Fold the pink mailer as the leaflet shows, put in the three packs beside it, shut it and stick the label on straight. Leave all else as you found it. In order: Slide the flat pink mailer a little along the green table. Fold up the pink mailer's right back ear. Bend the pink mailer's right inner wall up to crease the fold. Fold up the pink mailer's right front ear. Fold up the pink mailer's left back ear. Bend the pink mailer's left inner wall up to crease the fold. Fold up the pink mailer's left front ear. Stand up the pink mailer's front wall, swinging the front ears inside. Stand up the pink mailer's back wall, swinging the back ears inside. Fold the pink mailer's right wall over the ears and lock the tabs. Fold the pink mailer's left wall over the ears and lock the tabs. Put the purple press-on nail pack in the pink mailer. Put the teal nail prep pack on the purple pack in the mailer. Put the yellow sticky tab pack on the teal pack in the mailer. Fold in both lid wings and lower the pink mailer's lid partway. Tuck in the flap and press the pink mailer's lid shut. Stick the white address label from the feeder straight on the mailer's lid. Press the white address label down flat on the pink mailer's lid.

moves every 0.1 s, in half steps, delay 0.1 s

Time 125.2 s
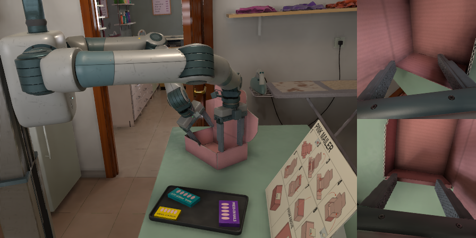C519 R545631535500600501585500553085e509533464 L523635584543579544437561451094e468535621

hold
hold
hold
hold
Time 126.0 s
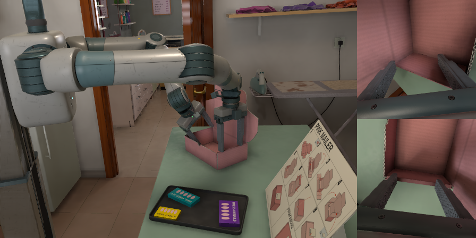C519 R545631535500600500585500553085e509533464 L523635585543579544437561452094e468535621

hold
hold
hold
hold
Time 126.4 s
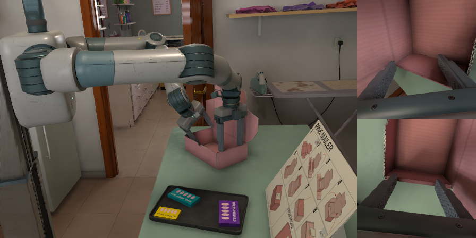C519 R545631535500600500585500553085e509533464 L523636585542579544437561452094e468535621

hold
L499506504506500497500
L501510501506498494503
L501508504506500497500
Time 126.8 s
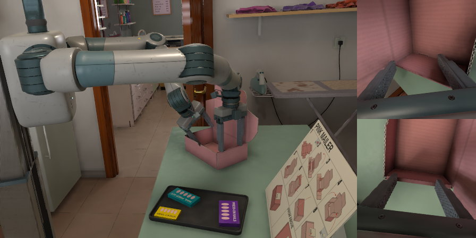C519 R545631535500600500585500553085e509533464 L523636585543578545438562452094e469535621

L497502509501502504496
L494492511497504511500
L493490513494502517500
L492492511494502514500
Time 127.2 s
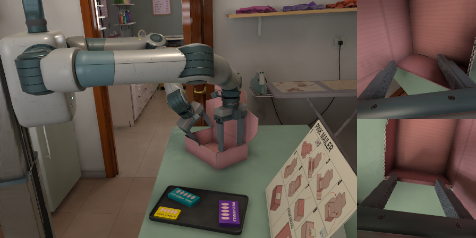C519 R545631535500600500585500553085e509533464 L523636585543578545437562453093e469536621

Le499484504
hold
hold
hold
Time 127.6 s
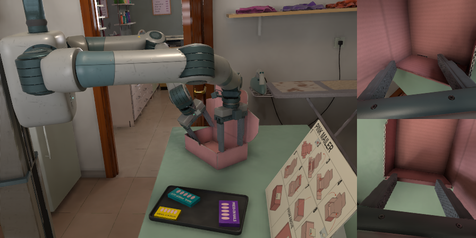C519 R545631535500600500585500553085e509533464 L523635585540582542434557451093e468533622

hold
hold
L492508509500500508500
L492518506497500511500
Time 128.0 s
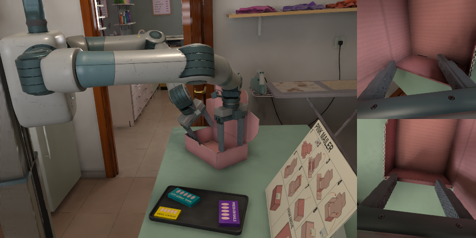C519 R545631535500600500585500553085e509533464 L523635585540582542434557451093e468533622

L490526504494500514500
L490528502494502517497
L490530499493502518500
L489538497490504518500
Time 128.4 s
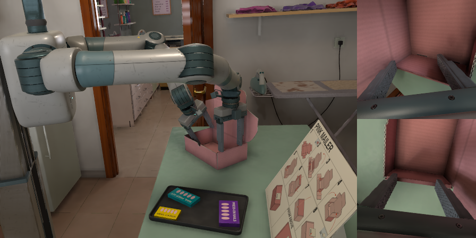C519 R545631535500600500585500553085e509533464 L523636586537584540433554449092e468534623

L489538497492504517500
L487536499492502514500
L489534500
hold
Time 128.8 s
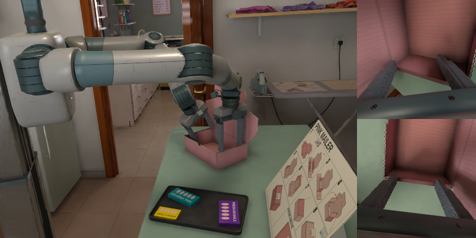C519 R545631535500600500585500553085e509533465 L523637585535585540431552450092e468535623

hold
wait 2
L490526496492494511500
L493518493492488511500
L497508489490482510500
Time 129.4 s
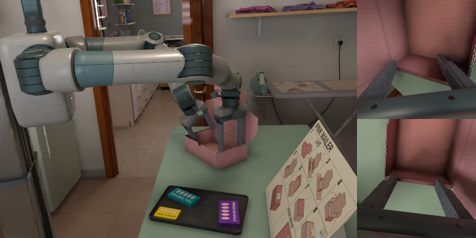C519 R545631535500600500585500553085e509533465 L523637585535585540431552449092e468535622

L498500484492480509500
L501492482492480506500
L501486482493482504500
L503486489
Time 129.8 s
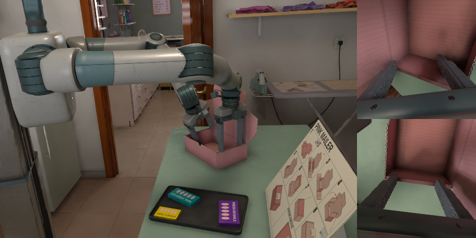C519 R545631535500600500585500553085e509533464 L523637584528586542436550441090e469535619

hold
hold
hold
hold
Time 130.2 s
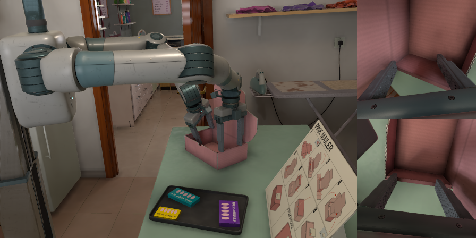C519 R545631535500600500585500553085e509533464 L523635582525587542439548437090e470535618

R500500497 L497490497492506506500
R499472493e500478494 L493478493482514510497e495494520
R501440473e500460475 L489464492472522514500e474470561
R501414448500502500500e498444451 L482456490468524516500
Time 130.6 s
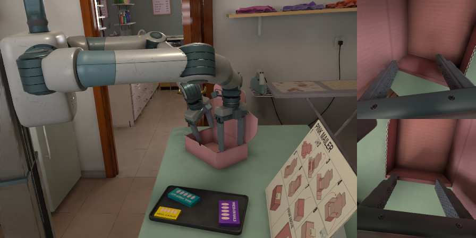C519 R545629535500600500585500553086e509532463 L523633581523591535434541438087e468533621

R494424415500508500500 L473452493466524517500
R489446391500516500504 L470450496468524521473
R483476377500526500500 L462446510469520526500
R480494371500530500500e479488390 L452440529472516529500
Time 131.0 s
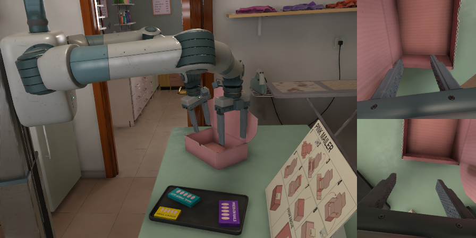C519 R544617520500600500588500548090e508522450 L519624581515598514421521442060e462528634

R475504372499534501500e472490389 L445428550476512524500
R472502372499534501500e468492393 L443418567480510517476
R469504372499534501500e462498393 L446412578486506509500
R471502373500534500500e457504393 L450410585487502502500
